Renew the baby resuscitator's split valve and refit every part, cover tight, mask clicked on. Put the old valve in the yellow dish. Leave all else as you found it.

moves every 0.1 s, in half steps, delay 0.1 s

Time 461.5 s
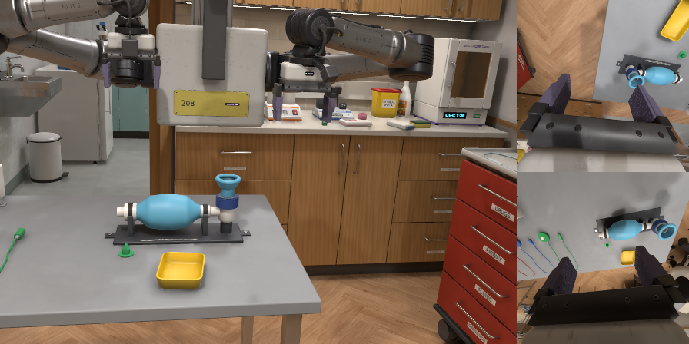C517 R436538527500600500599500517094e357511525 L530547505500600500402500483094e596515551

hold
B500504501
B500515504
B500529508
B500542511
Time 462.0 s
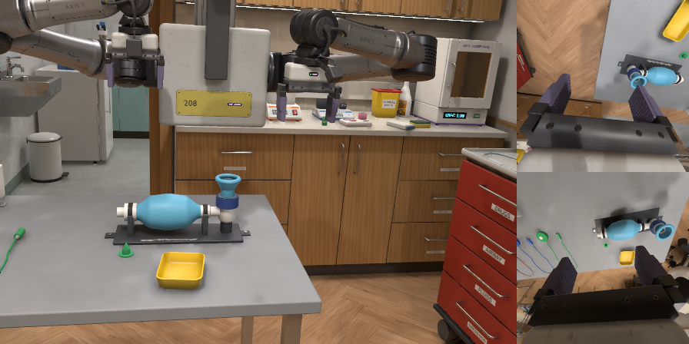C517 R443538528500600500598500518094e364511525 L536548506500600500402500482094e602515554

B501552513
B502558514
B502559515
B502557515
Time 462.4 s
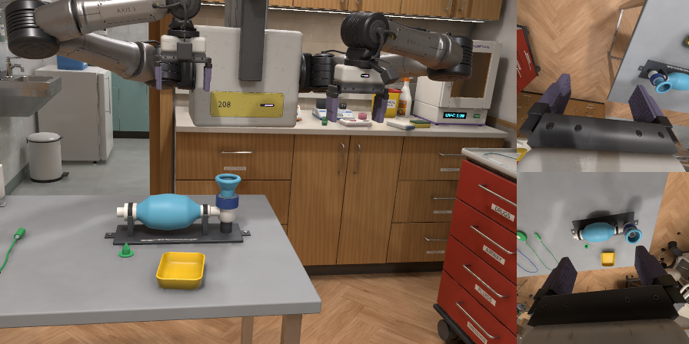C517 R472538531500600500597500523094e392511525 L566547513500600500403500477094e629515563

B502550513
B503540510
B503527507
B501512504
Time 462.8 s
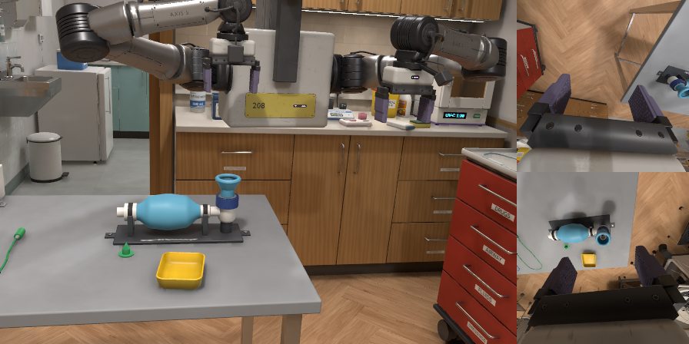C517 R494538533500600500597500526094e414511524 L589547519500600500403500474094e649515571

hold
hold
hold
hold
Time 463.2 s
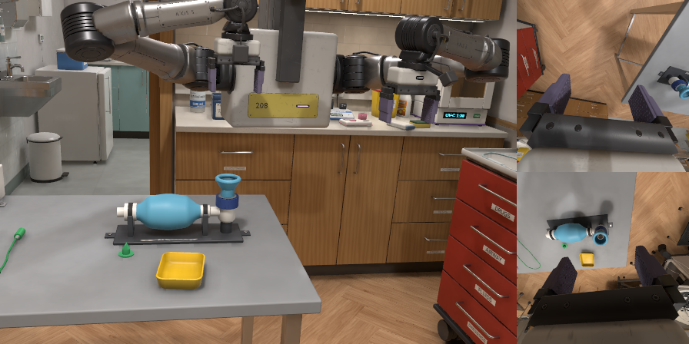C517 R493538533500600500597500526094e414511524 L588547519500600500403500474094e650515571

hold
hold
hold
hold
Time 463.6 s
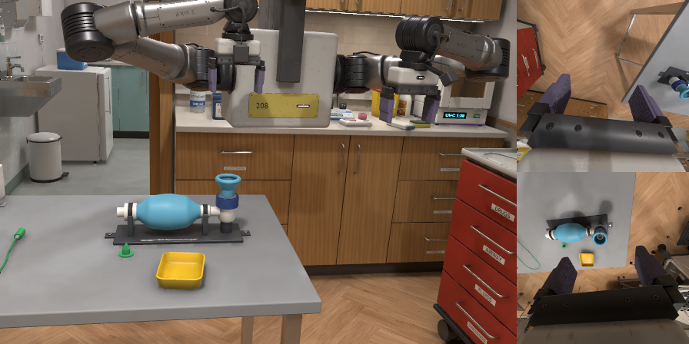C517 R493538533500600500597500526094e414511524 L588547519500600500403500474094e650515571

R501512493500508500490
R498526485500516500500
R496540478500526500500
R497552473500534500500
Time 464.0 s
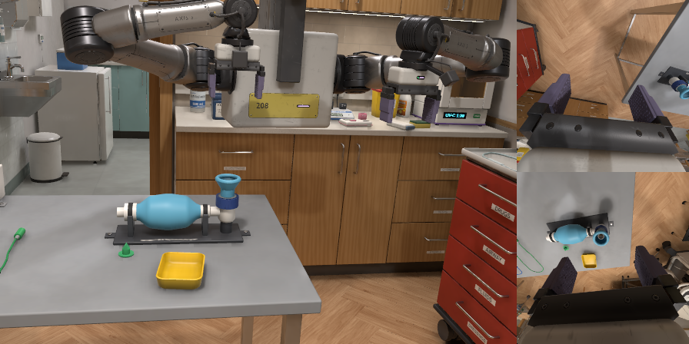C517 R493545529500600500599500511089e413513524 L588547519500600500403500474094e650515571

R499558472500536500500
R497560470500536500500
R497558470499536499500
R496558472499536499500
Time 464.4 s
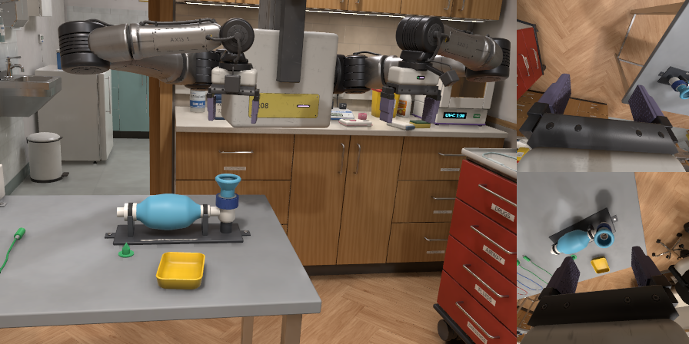C517 R493557524500600500599500486084e412520524 L588547519500600500403500474094e650515571

R497558473500536500500
R497558473500536500500
R499558472500534500500
R497556473500534500500e497518500
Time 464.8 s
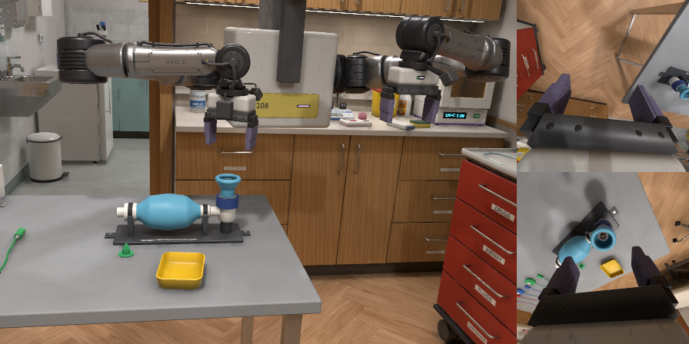C517 R492570517500600501592500460084e411527524 L588547519500600500403500474094e650515571

R498542482497524500500e500510500
R498526490497514500500e497512500
R500514497500506500500
hold
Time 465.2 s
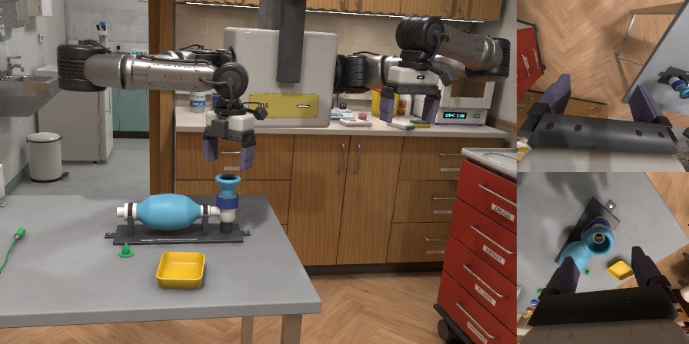C517 R492577515500600500585500448084e411529523 L588547519500600500403500474094e650515571

hold
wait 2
R502512504
R502528510
R502548515
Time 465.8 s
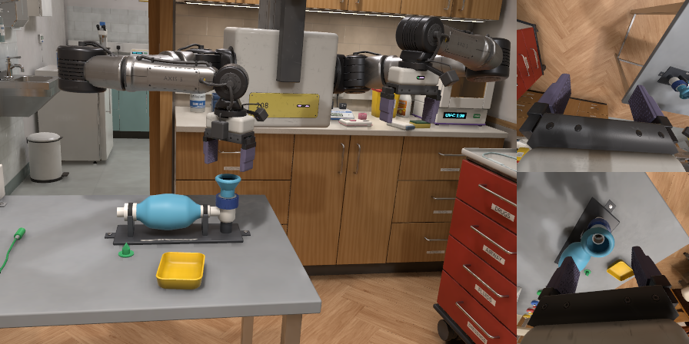C517 R492579515500600500586500448084e411531523 L588547519500600500403500474094e650515571

R501558517
R499548513
R499530504
R499514499
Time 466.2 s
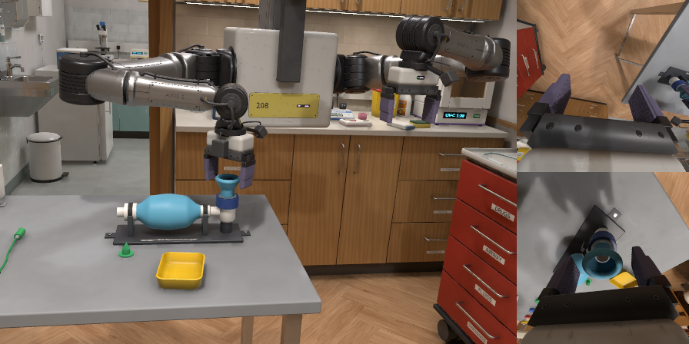C517 R492589518500600500586500448084e411536523 L588547519500600500403500474094e650515571

hold
R500500500
R500500500500500500460
R500500500500500500460
R500500500500500500460
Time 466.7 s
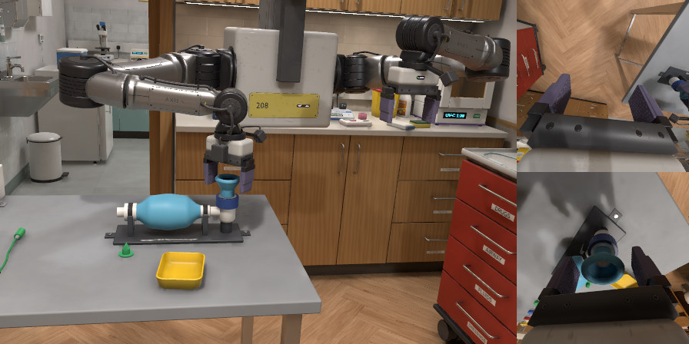C517 R492590518500600500586500448078e411536523 L588547519500600500403500474094e650515571

R500500500500500500460
R500500500500500500460
R500500500500500500460
R500500500500500500490
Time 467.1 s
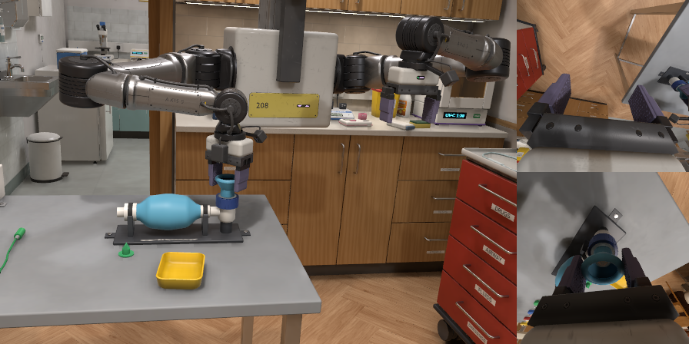C517 R492591518500600500586500448056e411536523 L588547519500600500403500474094e650515571

R500500500500500500490
R500500500500500500490
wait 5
R500498500
R500494500
R500490500
R500486500
R500488500
R500490500
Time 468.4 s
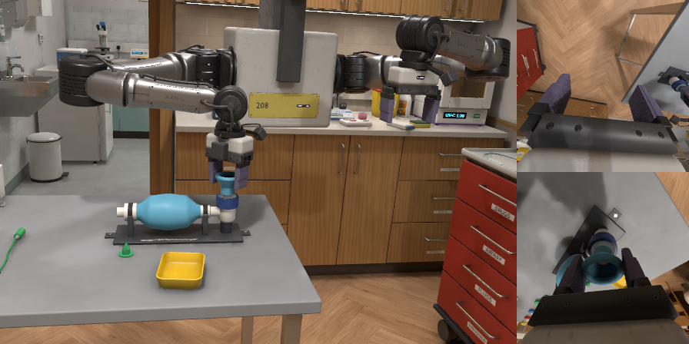C517 R492588518500600500586500448056e411535523 L588547519500600500403500474094e650515571

R500492500
R500494500
hold
hold
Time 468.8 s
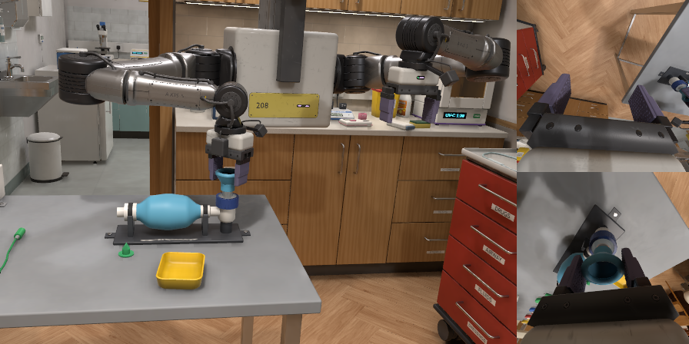C517 R492587518500600500586500448056e411535523 L588547519500600500403500474094e650515571

hold
R500488500
R501474499
R511464491500508500500e511476494
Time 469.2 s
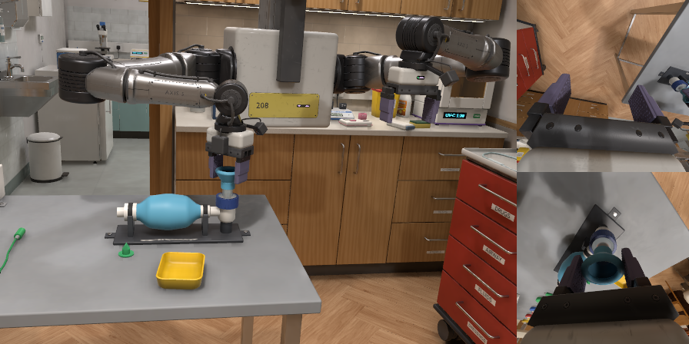C517 R492583518500600500585500448056e411533523 L588547519500600500403500474094e650515571

R522464479500516500500
R541484461500522500500
R557510446500526500500
R564536442500530500500
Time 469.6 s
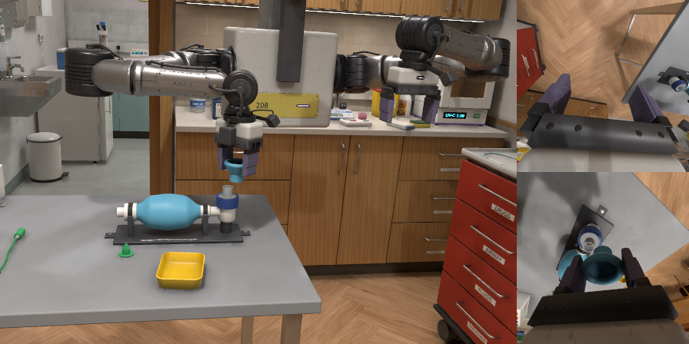C517 R501581510500600500576500435056e419531518 L588547519500600500403500474094e650515571

R561554445500532500500
R552568452499530499500
R542580460499530499500e550536481
R528588472499530499500
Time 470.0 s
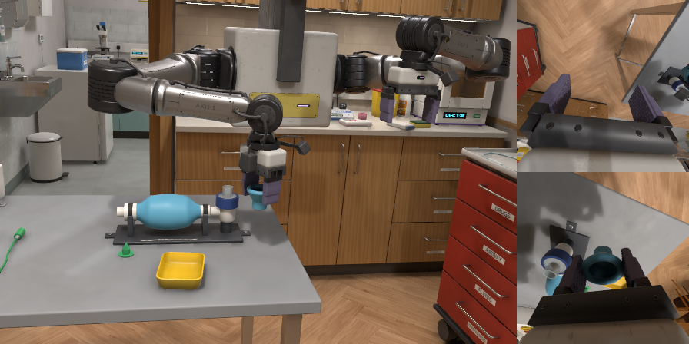C517 R512595499500600501559501419056e432538512 L588547519500600500403500474094e650515571

R519588482499530499500
R510576492499524499500
R503560497500518500500
R499540499500510500500
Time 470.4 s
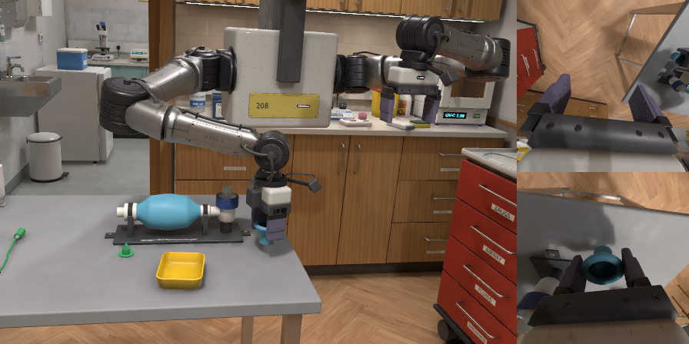C517 R515612497500600501543500410056e437548511 L588547519500600500403500474094e650515571

R500522500500504500514
R500510500
R500504500
hold
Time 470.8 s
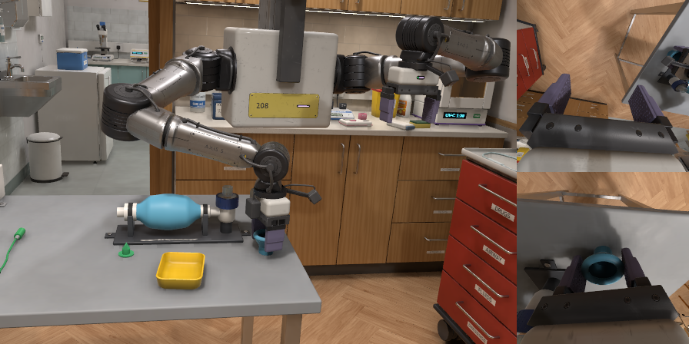C517 R515615497500600501541500409056e437549511 L588547519500600500403500474094e650515571

hold
hold
hold
hold
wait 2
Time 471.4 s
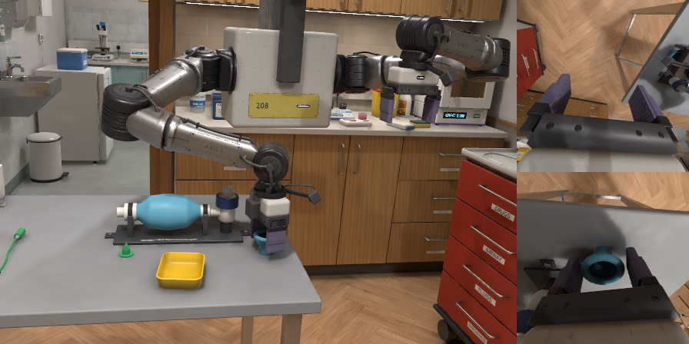C517 R515615497500600501541500409070e437549511 L588547519500600500403500474094e650515571

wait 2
R500488500
R500470500
R500446500e496464496
R497428500499500501494
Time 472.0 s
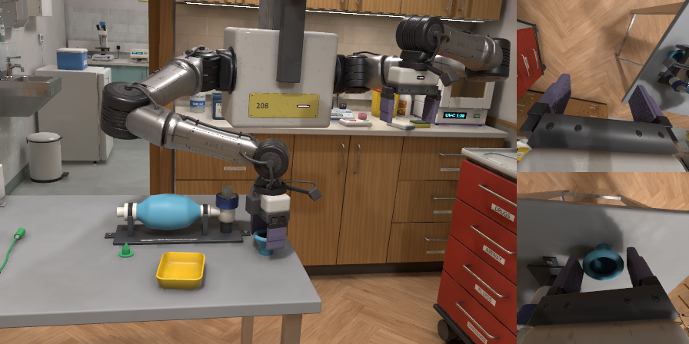C517 R515610497500600501541500409070e436545511 L588547519500600500403500474094e650515571

R490412508499502501500
R482406516500504500500
R466418531
R450438546500504500500
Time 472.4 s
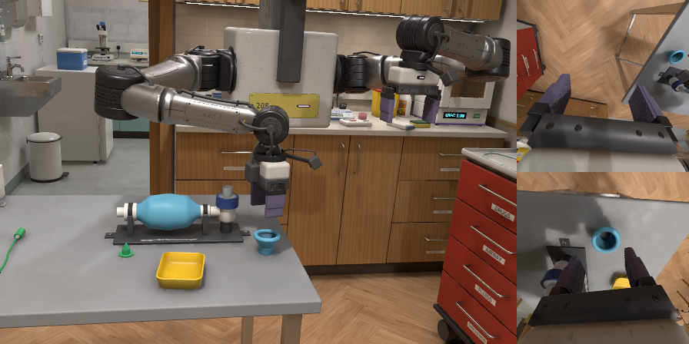C517 R512591499500600500540499408064e430536513 L588547519500600500403500474094e650515571

R436466561
R431492567501504501500e429488536
R436506561
R448512548
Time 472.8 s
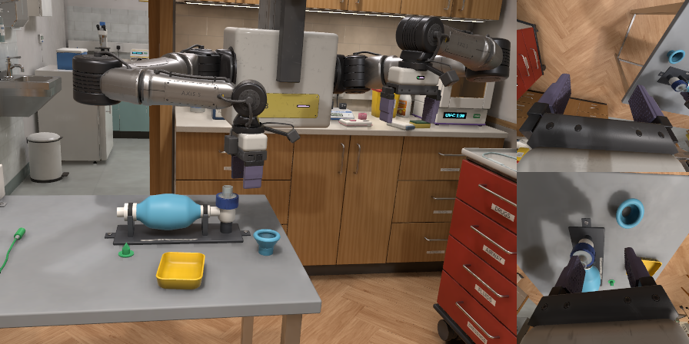C517 R498584512500600499537499407064e416533520 L588547519500600500403500474094e650515571

R467516530501502499500
R484516515
R495510506501500501500
hold
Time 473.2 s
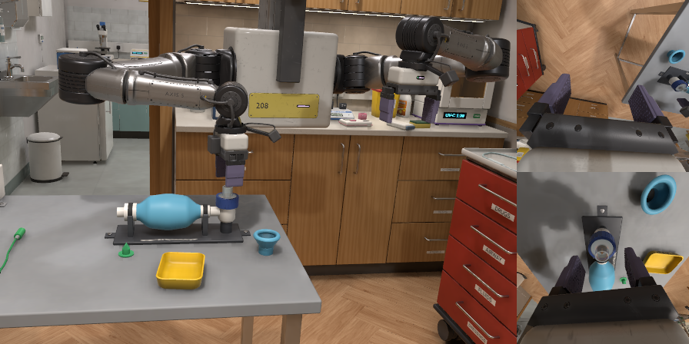C517 R492588518501600500536500407064e411535523 L588547519500600500403500474094e650515571

hold
hold
hold
R500512500
R500528500
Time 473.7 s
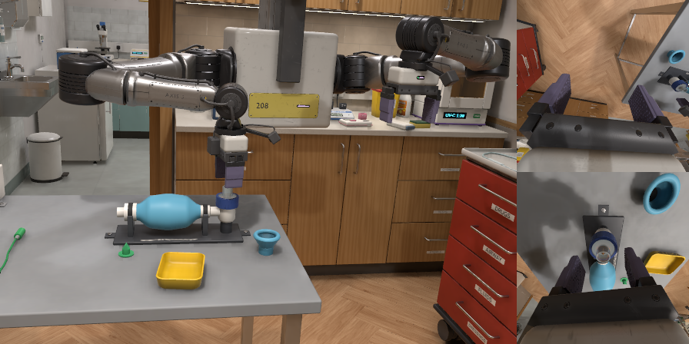C517 R492588518500600500536500407064e411535523 L588547519500600500403500474094e650515571

R500544500
R500550500
R500540500
R500524500
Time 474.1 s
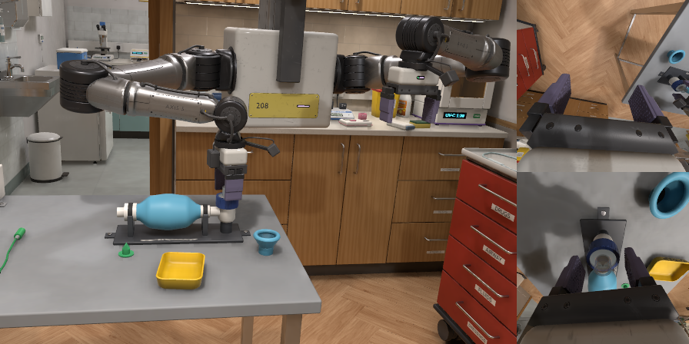C517 R492597518500600500536500407064e411540523 L588547519500600500403500474094e650515571

R500512500
hold
hold
R500500500500500500460
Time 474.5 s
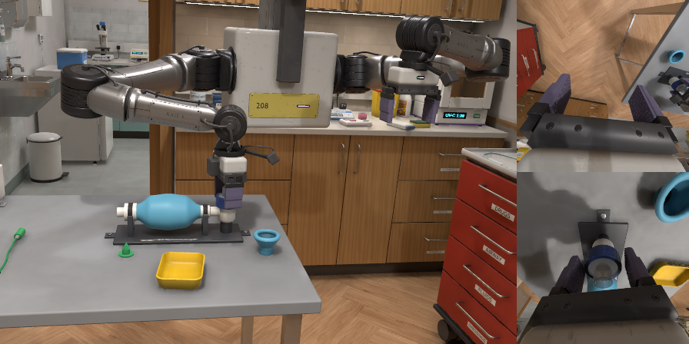C517 R492600518500600500536500407064e412541523 L588547519500600500403500474094e650515571

R500500500500500500460
R500500500500500500460
R500500500500500500460
R500500500500500500460
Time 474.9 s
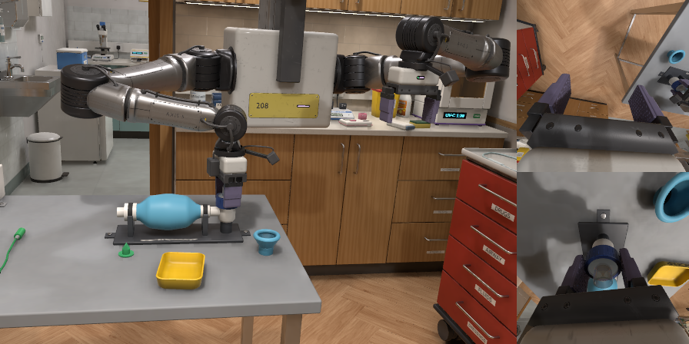C517 R492600518500600500536500407050e412541523 L588547519500600500403500474094e650515571

R500500500500500500490
R500500500500500500490
R500500500500500500490
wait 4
R500500500500474500500
R500500500500444500500e501494499
R500500500500418500500
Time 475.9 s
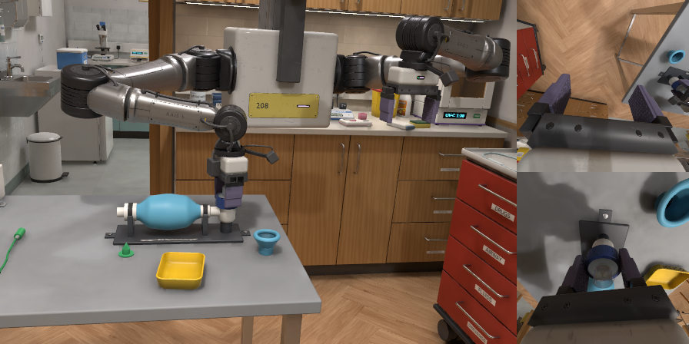C517 R492600518500600500554500416049e412541523 L588547519500600500403500474094e650515571

R500500500500402500500e503486497
R499500499500396500500
R500500500500394500500
R501500499500394500500
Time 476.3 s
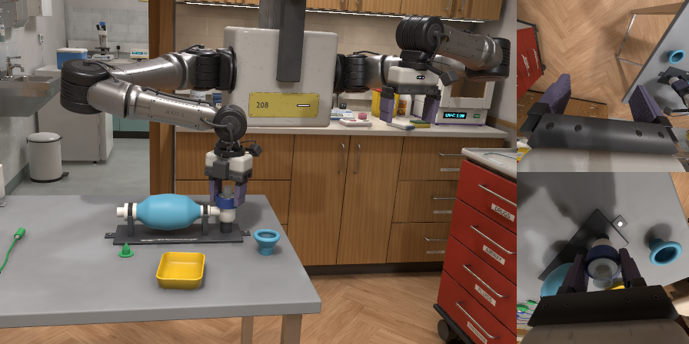C517 R492600518500600500598500478049e412539523 L588547519500600500403500474094e650515571

R501500499500394500500e503490497
R501500499500394500500
R501500499500394500500
R501500499500394500500e499490499
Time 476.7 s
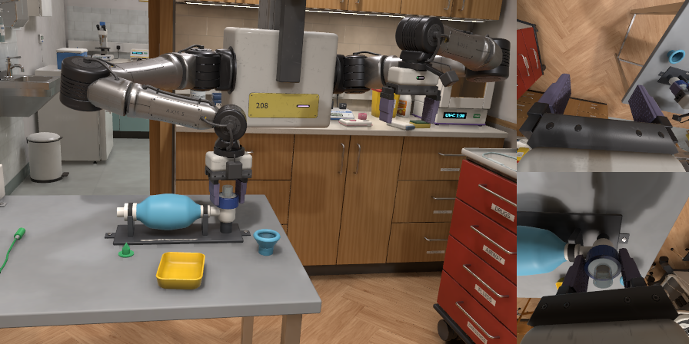C517 R492599518500600500577500564049e412537522 L588547519500600500403500474094e650515571

R501500499500394500500
R503500500500394500500
R503500500500394500500e503490497
R503500500500394500500
